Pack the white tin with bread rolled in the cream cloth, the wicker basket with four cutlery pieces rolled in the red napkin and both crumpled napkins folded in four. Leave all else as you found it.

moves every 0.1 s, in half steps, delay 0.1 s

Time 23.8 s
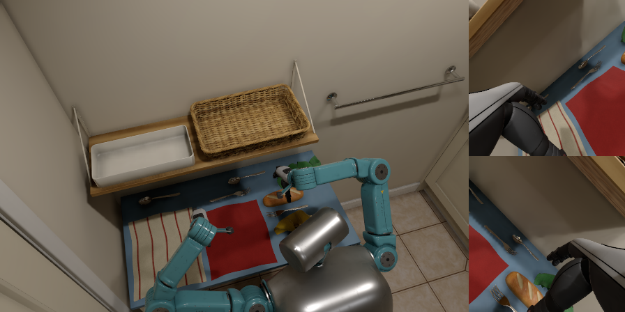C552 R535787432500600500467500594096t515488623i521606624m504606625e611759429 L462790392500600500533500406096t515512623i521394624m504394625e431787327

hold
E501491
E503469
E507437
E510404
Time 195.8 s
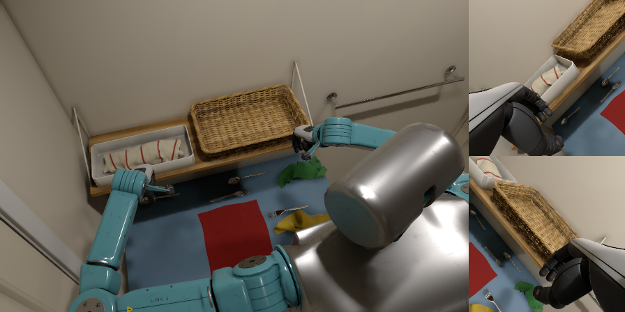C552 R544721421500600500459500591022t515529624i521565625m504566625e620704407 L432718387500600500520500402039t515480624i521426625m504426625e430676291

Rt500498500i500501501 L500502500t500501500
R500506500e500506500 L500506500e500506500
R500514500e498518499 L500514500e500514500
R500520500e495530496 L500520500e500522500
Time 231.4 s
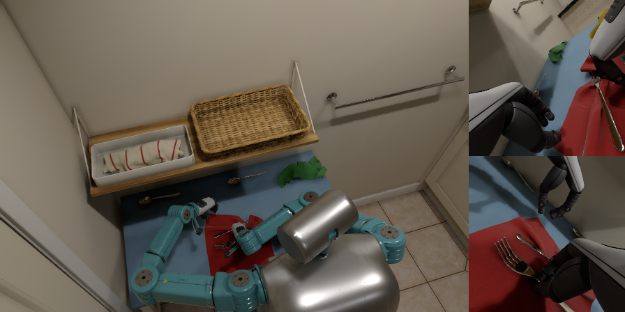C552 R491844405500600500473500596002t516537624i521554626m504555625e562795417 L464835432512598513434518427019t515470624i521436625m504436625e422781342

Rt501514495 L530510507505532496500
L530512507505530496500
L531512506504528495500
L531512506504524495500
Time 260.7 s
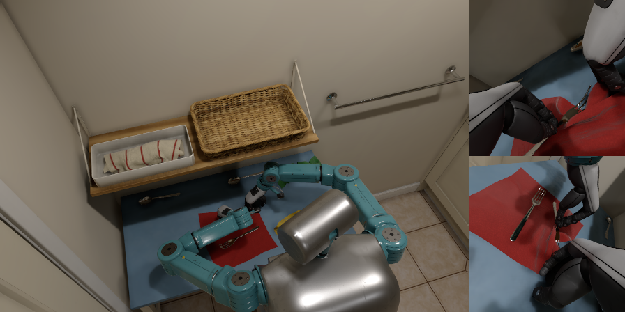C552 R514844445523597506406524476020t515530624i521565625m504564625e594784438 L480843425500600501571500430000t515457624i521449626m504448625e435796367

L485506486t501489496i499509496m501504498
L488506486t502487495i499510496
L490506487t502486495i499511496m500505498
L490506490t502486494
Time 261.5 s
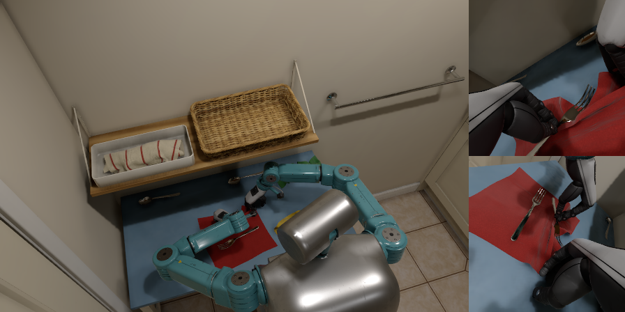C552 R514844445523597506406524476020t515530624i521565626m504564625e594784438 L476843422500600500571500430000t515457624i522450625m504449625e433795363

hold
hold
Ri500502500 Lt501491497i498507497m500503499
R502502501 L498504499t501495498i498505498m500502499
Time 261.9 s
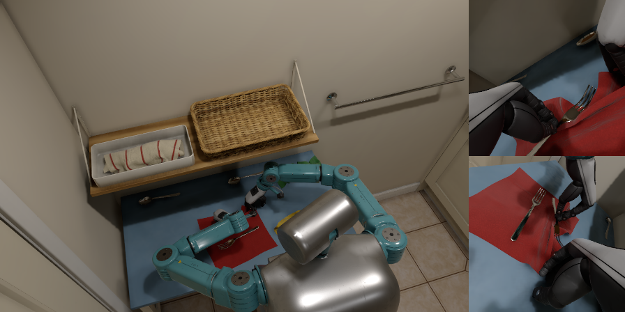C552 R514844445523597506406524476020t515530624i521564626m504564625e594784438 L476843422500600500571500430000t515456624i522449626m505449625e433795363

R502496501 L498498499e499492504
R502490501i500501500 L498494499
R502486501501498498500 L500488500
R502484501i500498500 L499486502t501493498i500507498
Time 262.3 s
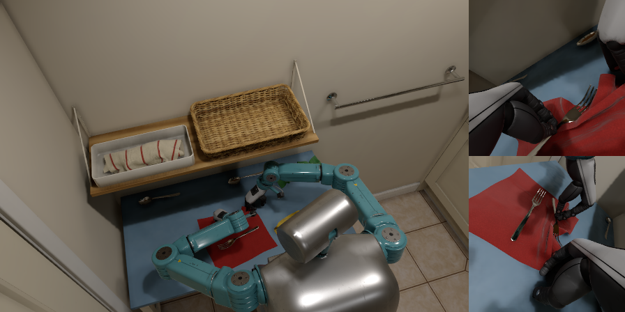C552 R514842445524597506406524476020t515530624i521566626m504564625e595783438 L476842421500600500571500430000t514457624i521449626m505449625e432794364

R502486501 L499486502t502492497m500502499
R502488501 L497488500499498502500t502491497i499508497
R502486501 L497488500t502490497m500503499
R500486503 L496488502500500500500t502489496i499508496
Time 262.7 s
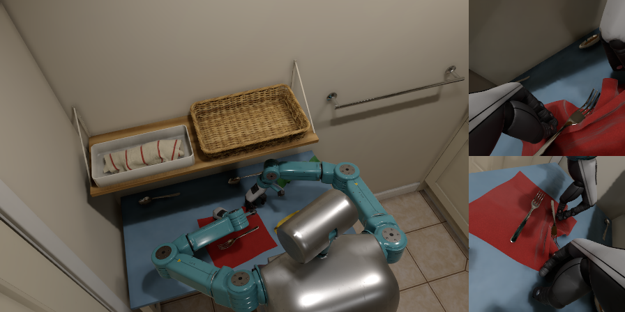C552 R514839445524597507406525475020t515530624i521564626m504564625e595782438 L476839422500600500572500430000t514457624i521449626m504450625e432793364

R499488504 L489490504500502500500t502488496i499509496
R498488509 L478492509500504500500t502494498i499505498m500501499
R496488515 L468494513500506500500t501498499i500503499m499500500
R494488521 L458494516500508500500t501499499i500503499
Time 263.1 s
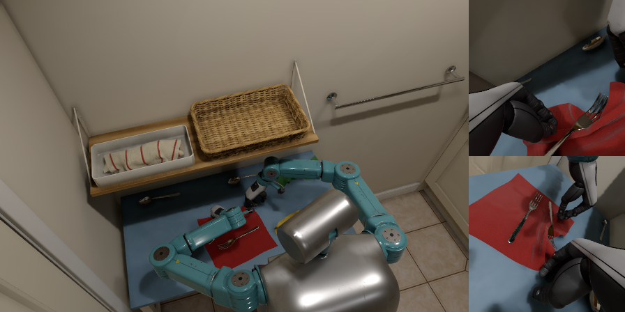C552 R514837447524597507406525475020t515530624i521564626m504564625e594781439 L472837423500600500570500428000t514457624i521449626m504449625e430790362

R493490522498500499500 L454496518500508500500i500503499m500501500
R493492522 L454496518500508500500
R493496520 L461498516500510500500
R494498518 L466500512500510500500
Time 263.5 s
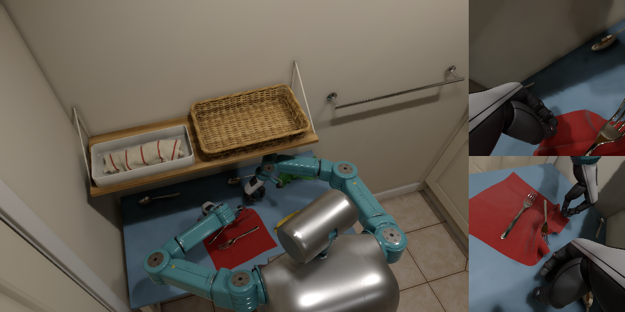C552 R513835452524597506406525475020t515530624i521564626m504564625e591780438 L462836427500600499565500424000t514458624i522449626m504450625e427787356

R494498515 L473502510500508500500
R495500514 L478506509500506500500
R494502511 L482510507500506500500
R496502509 L484512505502506501500
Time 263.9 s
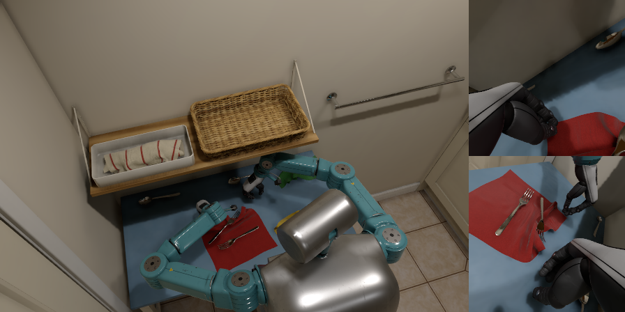C552 R511835455524597506406525475020t515530624i521564626m504564625e589780437 L457837429500600499561499421000t514458624i522449626m504450625e426786353

R496502509 L488512503503506500500
R496502509 L490512503501506498500
R495504506 L490512503500504500500
R496504505 L492512504500504500500
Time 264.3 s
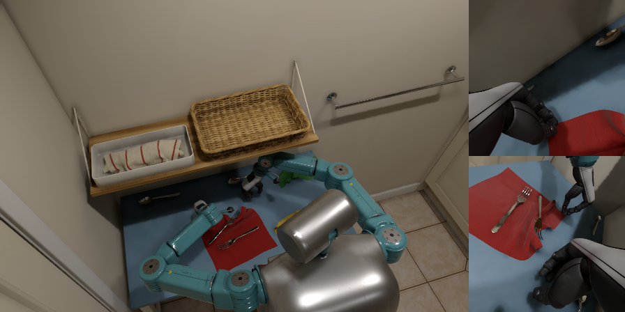C552 R511835456524597506406525475020t515530624i521564626m504564625e587780436 L455840430500600500558500418000t514458624i522449626m504450625e425787350

L496506502500502500500
hold
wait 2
L503500500
L507502500
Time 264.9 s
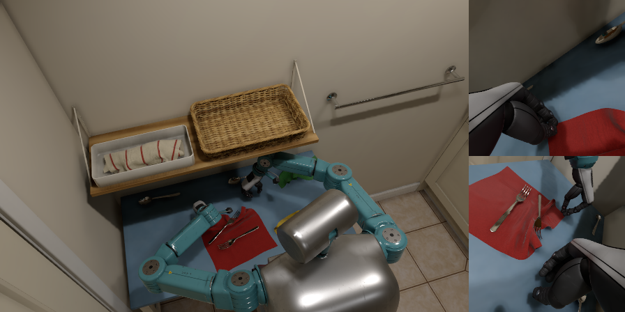C552 R510836457524597506406525475020t515530624i521564626m504564625e586780436 L455841430500600500557500418000t514458624i522449626m504450625e425787350

L512502501e503496510
L513502502
L512502504
L512504501
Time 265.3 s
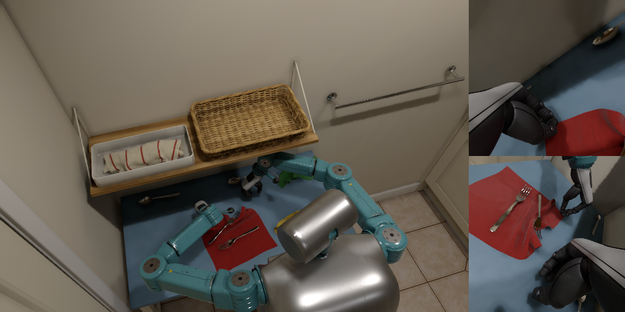C552 R510835457524597506406525475020t515530624i521564626m504564625e586780436 L457841430500600500557500418000t514458624i522449626m504450625e426787352

L512504501
L512502501
L512502501
L512502501
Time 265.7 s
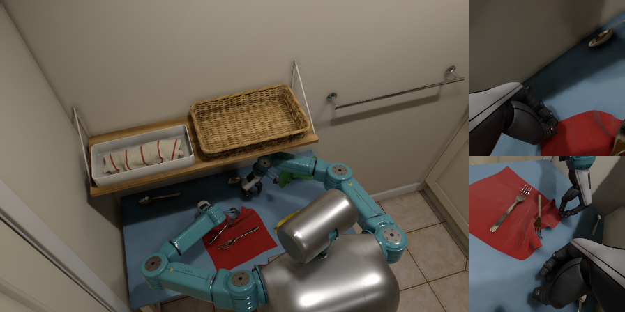C552 R510836457524597506406525475020t515530624i521564626m504564625e586780436 L459842430500600500557500418000t514458624i522449626m504450625e426788354

L512504501
L510506503
L509508502
L504510501
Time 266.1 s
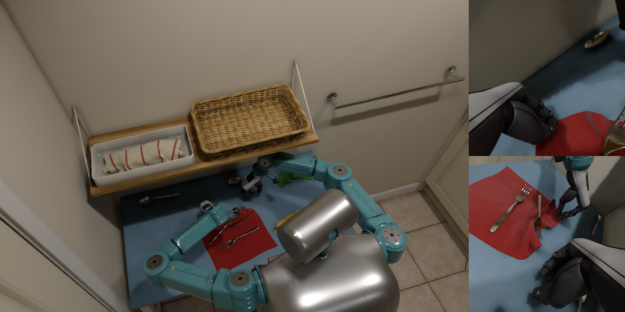C552 R510836457524597506406525475020t515530624i521564626m504564625e586780436 L462843431500600500557500418000t514458624i522449626m504450625e427789355

L503508500
L503508500
L503508500
L502506501
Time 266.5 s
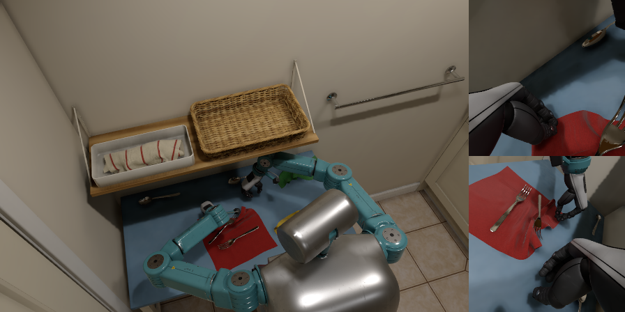C552 R510836457524597506406525475020t515530624i521564626m504564625e586780436 L462844431500600500557500418000t514458624i522449626m504450625e428790355

L502504501
hold
Lt501492498i499506498m500502499
Lt502486495i499510496m501504498
Lt502485495i499511496
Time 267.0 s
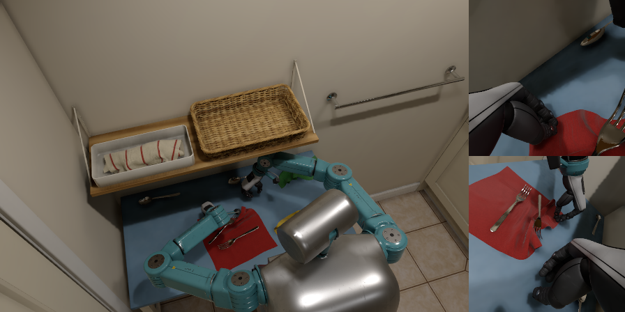C552 R510836457524597506406525475020t515530624i521564626m504564625e586780436 L462845431500600500557500418000t514457624i522449626m504450625e428790356

hold
L500502500i497510496m500504498
Lt502486495i497511496m500505498
L498504499
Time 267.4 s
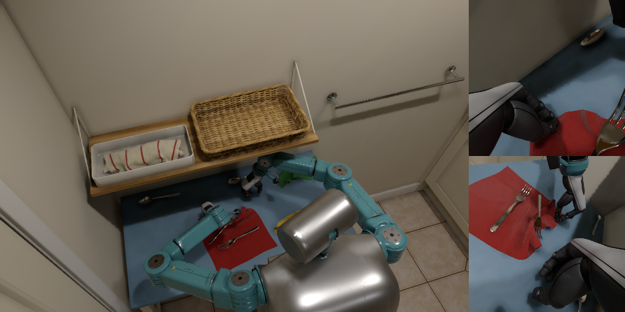C552 R510835457524597506406525475020t515530624i521564626m504564625e586780436 L463845431500600500557500418000t514455624i522450626m505450625e428790356

L497504500
L494504505t503485494
L490504513i497510496
L488504516
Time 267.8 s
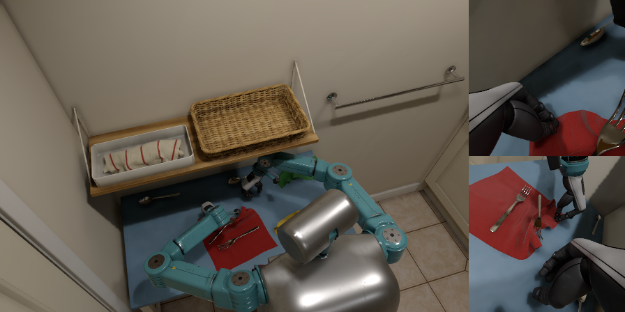C552 R510835457524597506406525475020t515530624i521564626m504564625e586780436 L462845432500600500557500418000t514456624i523452625m505451625e428790356

L488504516
L486504515
L485504516
L485504516
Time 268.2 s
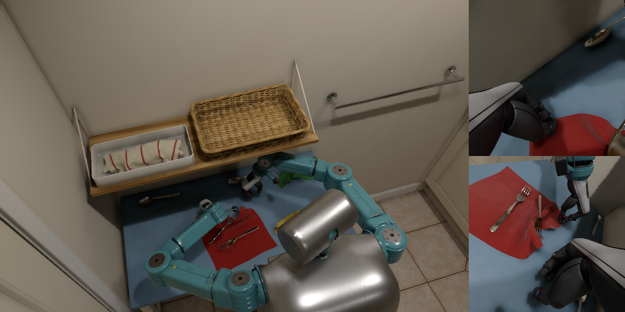C552 R510835457524597506406525475020t515530624i521564626m504564625e586780436 L460845435500600500557500418000t513456624i521451625m505451625e428790357

L486504515
L486504515
L488504516
L487504518
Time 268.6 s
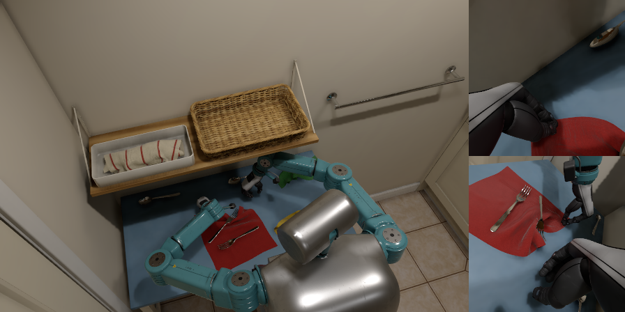C552 R510835457524597506406525475020t515530624i521564626m504564625e586780436 L457845438500600500557500418000t513456624i521451625m505451625e429790358

L487504518
L486504515
L486504515
L485504516
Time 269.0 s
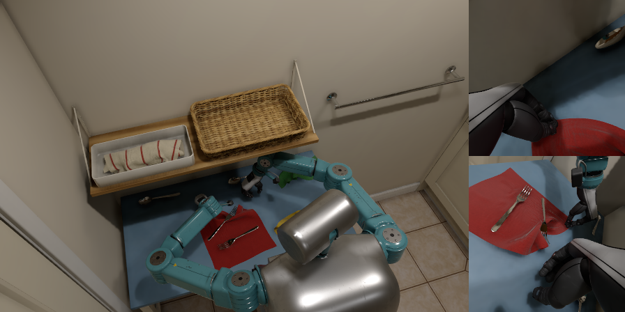C552 R510835457524597506406525475020t515530624i521564626m504564625e586780436 L455845441500600500557500418000t513456624i521451625m505451625e429790359

L486504515
L492502511
L496502505
hold
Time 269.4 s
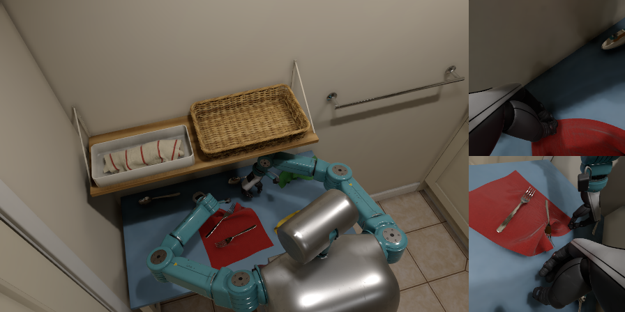C552 R510835457524597506406525475020t515530624i521564626m504564625e586780436 L453845444500600500557500418000t513456624i521451625m505451625e429790360

hold
hold
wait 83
R498498499500502503500t500501500i500499500m500499500 L500496500t503487495i499509496m500504498
R496498499499502504500t500502500i500498500m500498500 L500488500500498500500
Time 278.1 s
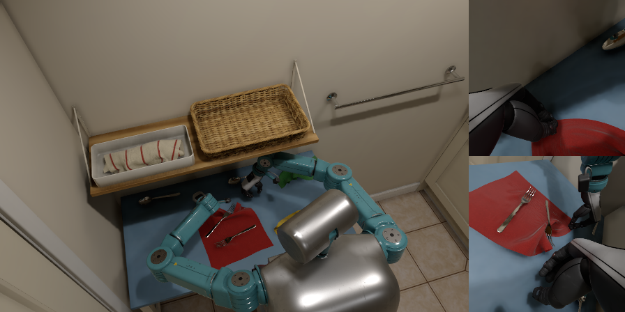C552 R510835456524597506406524476019t515530624i521564626m504564625e587780436 L453845444500600500557500418000t513456624i521451625m504451625e429790360

R496496499498502506500t501504499i500496499m500499500 L500482500t503492497i499505498m500501499
R495496496500502507500t500502500i500498500m500499500 L501482498502496501500t503497499i500497501m500499500
R494496495500502507500t500502499i500498499 L501484498500494500500t502505500i500492501m500493500
R492498497500502507500t500505499i500496499m500498500 L504486498501494498500t502502500i500496500m500497500
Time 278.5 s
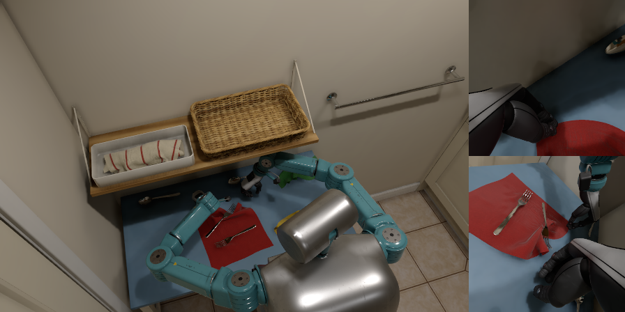C552 R509835456519598505405520477014t515533624i521561625m504562625e588781437 L453841444500600500559500419000t513458624i521449626m504448625e429789360

R492498497497502508500t500499500i500499500m500501500 L508488496500492500500t502507500i500491500m500493500
R492498497498502509500t500502500i500498500m500499500 L512490491500492500500t502502500i501495500m500499500
R491498496498502509500t500499501i500500501m500498500 L521490486500490500500t501506500i501490500m500494500
R489498494498502509500i500499500m500499500 L527490478500488500500t500502500i500497499m500498500
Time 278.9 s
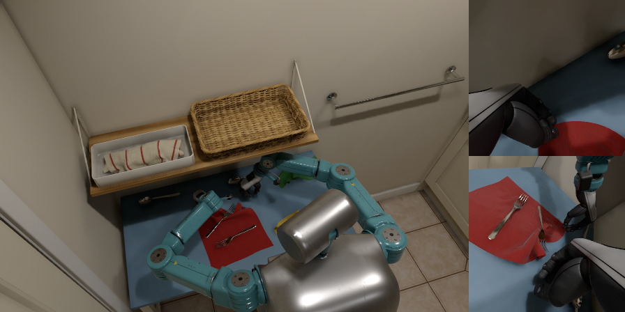C552 R507834455513599504403514478010t515535624i521558625m504561625e590782437 L455839442500600501564500423005t515463624i521443626m504443625e430789361

R488498493497502510500t500505499i500496499m500498500 L534492471500486500500t500505500i500495499m500494500
R488500493497502510500t500503500i500498500m500496500 L537492468500486500500t500503500i500498500m500498500
R486502492496502512500t500502500i500499500m500499500 L538496469500488500500t500504500i500496500m500496500
R483502490498502513500t500499501m500499500 L534498471500488500500
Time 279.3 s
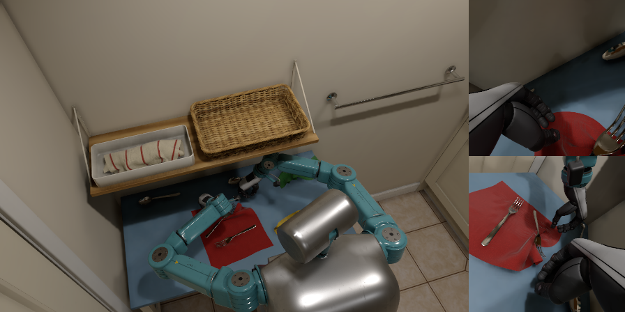C552 R504834454506600501402506479005t515537624i521556625m504558625e591784437 L463837435500600501571501430015t515468624i521438625m504438625e431790363

R483502490499502512500t500503500i500496500m500495500 L531502476498490499500e509504514
R483502490499502512500t500504500m500495500 L527504478497490500500e508502516
R483502490499502512500t500505500i500496500m500495500 L524506481499492502500
R484504491497502510500t500504500i500497500m500496500 L522508484500494500500
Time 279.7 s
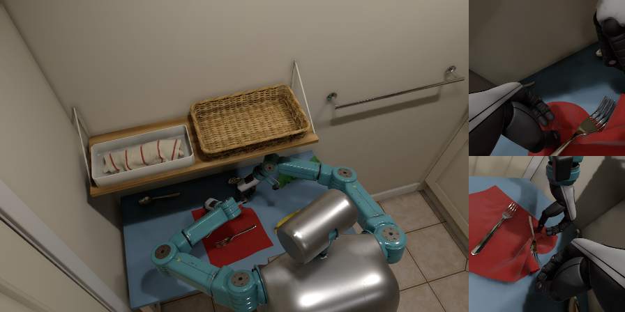C552 R499835451496600500402496481000t515540625i521553626m504553625e592787437 L469838430499600501576501435018t515469624i521437625m504436625e433792366

R486502492497502510500t500503499i500497499m500499499 L514510488500496500500
R488502493497502510500t501508497i499493498m500497499 L510510493
R491504496498502509500 L505510496498498499500
R494506495500502507500t500503499i500496499m500499500 L501510498
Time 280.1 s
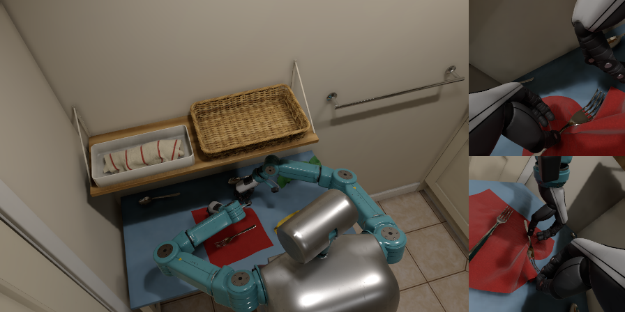C552 R497835450490599498402490482000t515542624i521552626m504551625e593790436 L471840429500600501577500437018t515469624i521437625m504436625e434793366

R495504496500500507500 L500508500
R495504496498500506500 L500508500
R495506496498502506500 L500506500
R497506498499502504500 L500506500
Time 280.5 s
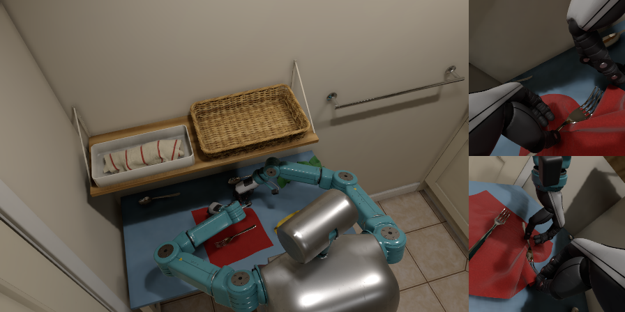C552 R496836449486599498402485483000t515542624i521551626m504551625e594792436 L471842429500600500578500437018t515469624i521437625m504436625e434794366

R497504498499500504500 L500506500
R497504498499500504500 L500506500
R498504499
hold
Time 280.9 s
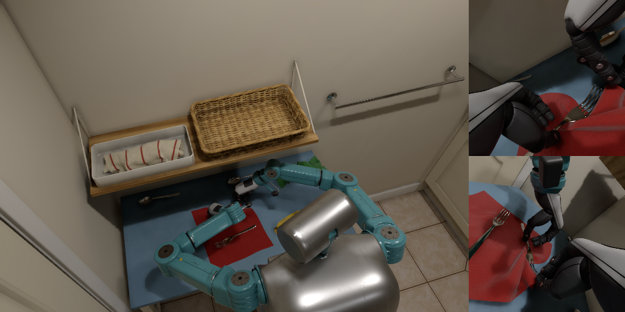C552 R495837449483598497403483484000t515542624i521551626m504551625e594793435 L471843429500600500578500437018t515469624i521437625m504436625e434795366

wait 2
R500502500
R500506500 L499502502
R500510500
R500512500 L500504500
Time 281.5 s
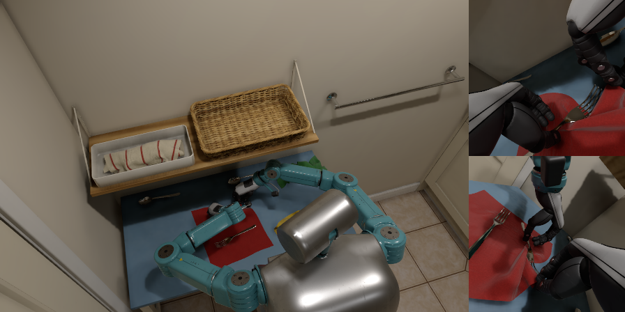C552 R495838449483598497403483484000t515542624i521551626m504551625e594794435 L471843429500600500578500437018t515469624i521437625m504436625e434795366

R501512498 L500504500
R501510498 L500504500
R500510500t501508498i499494498m500499500 L500504500
R500512500t502512496i499491497m500497499 L500504500
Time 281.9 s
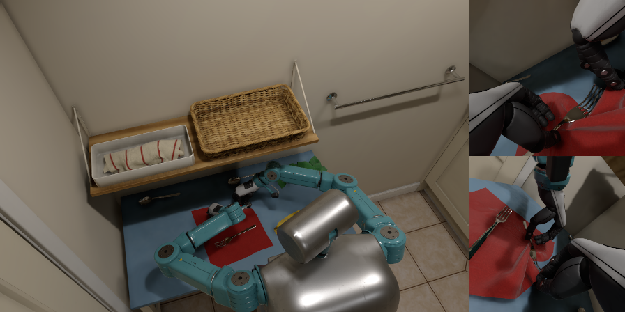C552 R495840448483598497403483484000t515542624i521551626m504551625e594795435 L471844429500600500578500437018t515469624i521437625m504436625e434795366

R500514497t502513495i499491496m500497498 L500504500
R501512498t502513495i499490496m500496498 L500504500
R500512500 L500504500
R500512500 L500504500
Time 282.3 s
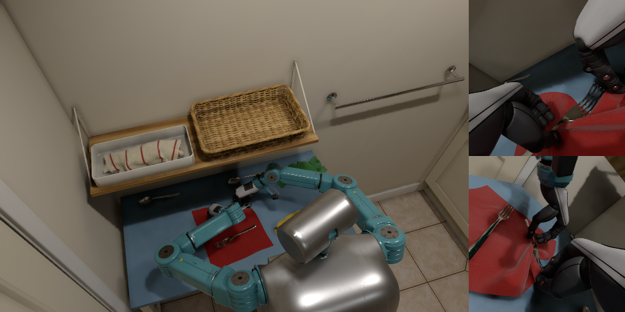C552 R495843448483598497403483484000t515544624i522551626m504549624e594797434 L471845429500600500578500437018t515469624i521437625m504436625e434795366

R500510500
R500508500 L500502500
hold
hold
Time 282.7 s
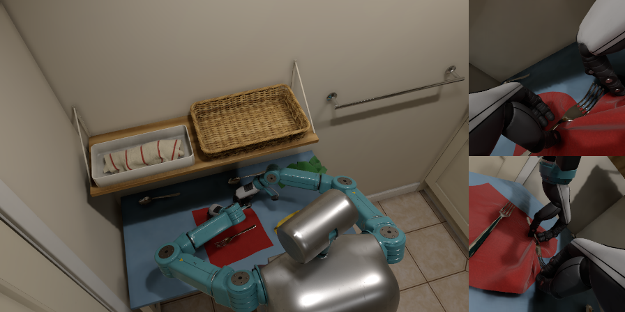C552 R495845448483598497403483484000t515544624i522550626m504549624e594798434 L471845429500600500578500437018t515469624i521437625m504436625e434796366

hold
Lt500496500i500504500m500505500
hold
Lt500496500i500504500m500505500
Lt500496500i500504500m500505500
Li500504500m500505500
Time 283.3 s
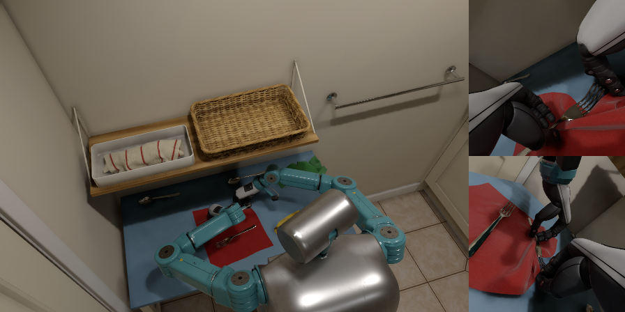C552 R495845448483598497403483484000t515544624i522550626m504549624e594797434 L471845429500600500578500437009t515466624i521441625m504442625e434796366

Lt500496500i500504500m500505500
Lt500501500i500504500m500499500
Li500504500
Lt500498499i500501499m500502499
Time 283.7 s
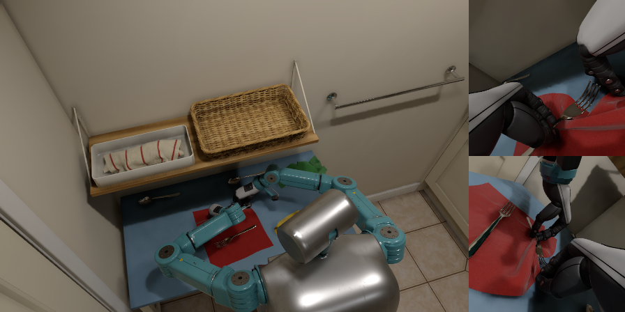C552 R495845448483598497403483484000t515544624i522550626m504549624e594797434 L471845429500600500578500437006t515465625i521445626m504444626e434796366

Lt501492498i500503498m500504499
Lt501488497i499505498m500506499
Lt501486496i499507498m500505498
hold
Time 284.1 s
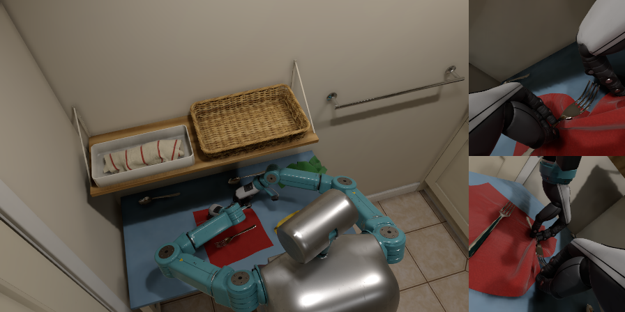C552 R495845448483598497403483484000t515544624i522550626m504549624e594797434 L471845429500600500578500437003t515464624i521445625m504445626e434796366

hold
Lm501505498
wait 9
L500500500
L500498500
L500496500
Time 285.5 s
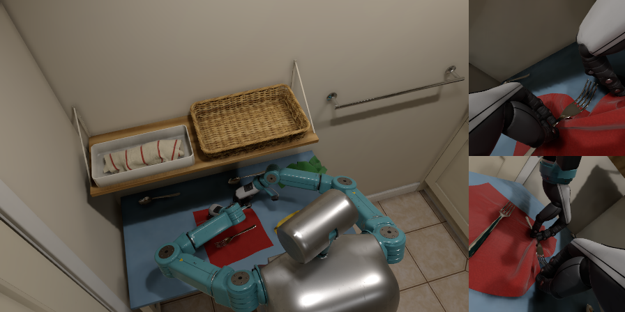C552 R495845448483598497403483484000t515544624i522550626m504549624e594797434 L471845429500600500578500437003t515463624i521446625m504446626e434796366

L500494500
L500492500
L500492500
L500490500
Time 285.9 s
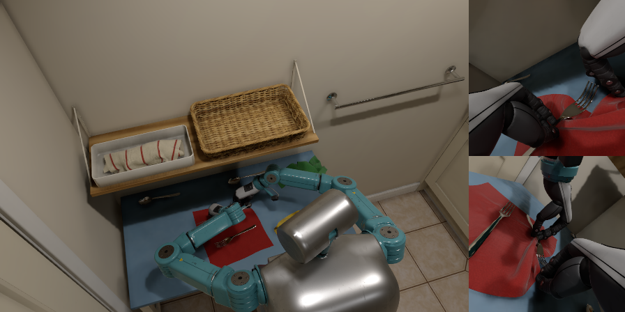C552 R495845448483598497403483484000t515544624i522550626m504549624e594797434 L471844429500600500578500437002t515463624i521445625m504446626e434795366

L500488500
L500486500
L500484500
L500484500
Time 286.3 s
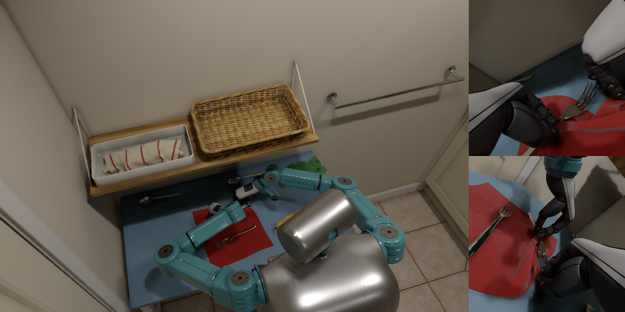C552 R495845448483598497403483484000t515544624i522550626m504549624e594797434 L471841429500600500578500437002t515463624i521445625m504446626e434794366

L500482500
L500482500
L500482500
L500482500
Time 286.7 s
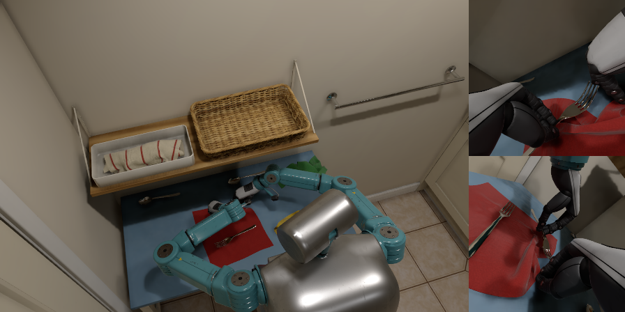C552 R495845448483598497403483484000t515544624i522550626m504549624e594797434 L471837429500600500578500437002t515463624i521445625m504446626e434793367

L500482500
L502484501
L502486501
L500492500
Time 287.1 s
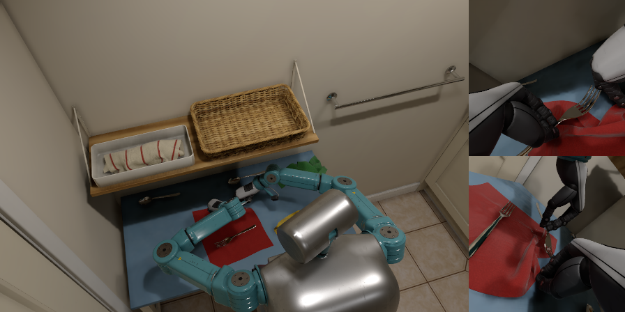C552 R495845448483598497403483484000t515544624i522550626m504549624e594797434 L471834429500600500578500437002t515463624i521445625m504446626e434792367

L500496500
hold
Li500505498
hold
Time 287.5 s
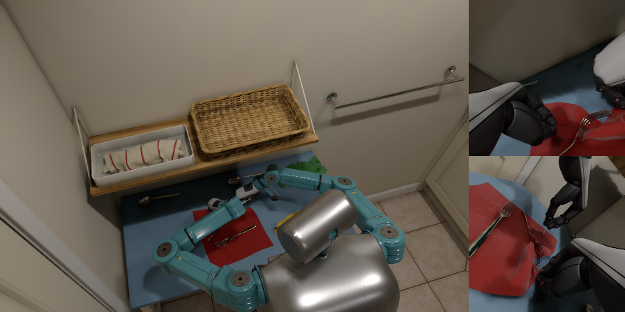C552 R495845448483598497403483484000t515544624i522550626m504549624e594798434 L471833429500600500578500437000t515458623i521448625m505449624e433791367

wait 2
L500500500
Lt501494498i500504498
Lt500501501i500499500m500499501
Li499500500
Li500501500
